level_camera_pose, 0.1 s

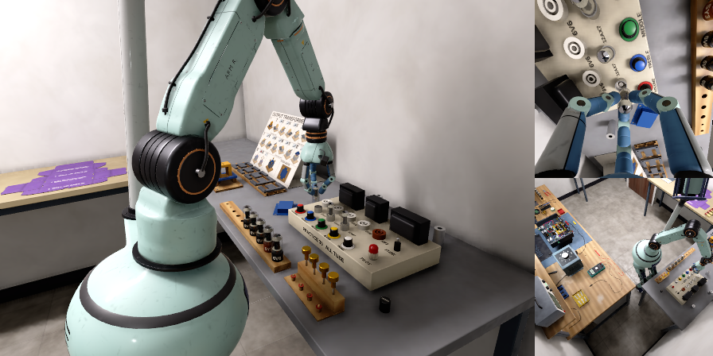R 130 363 902, 0 100 0, -91 0 41, 14, tips 0 -14 146, 15 8 146, -12 7 146. Base. Camera 493, -2 33 94, 100 5 0
R533591476500600500409500541014t500500500i500500500m500500500 B500500500

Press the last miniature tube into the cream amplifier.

R534593476501600500409501542000t500511495i484491491m516492491
